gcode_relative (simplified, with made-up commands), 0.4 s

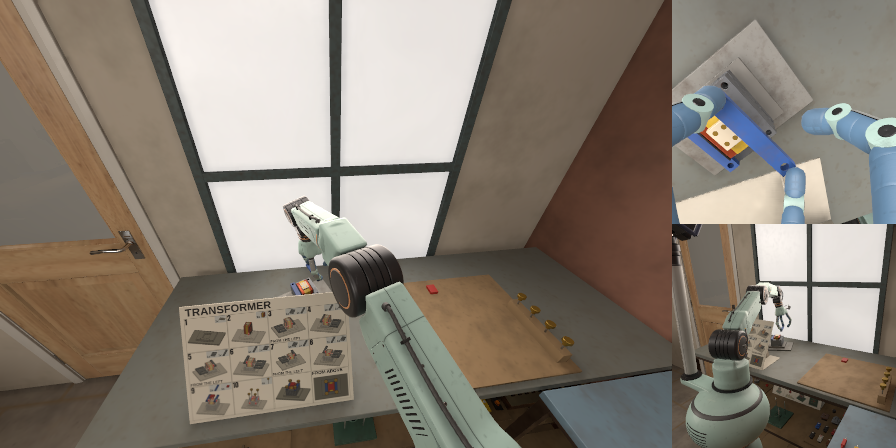R 670 180 165, 8 -20 -98, -68 -72 10, 69, tips 0 -55 146, 20 12 142, -36 33 146. Base. Camera 57 198 734, 84 -11 -53, -13 -99 0

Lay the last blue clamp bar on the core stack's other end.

G91 G1 X5.1 Y-10.2 Z-26.8 A0.2 B-0.2 C0.0 S53.8
M100 (base) 0.0 0.4 0.0
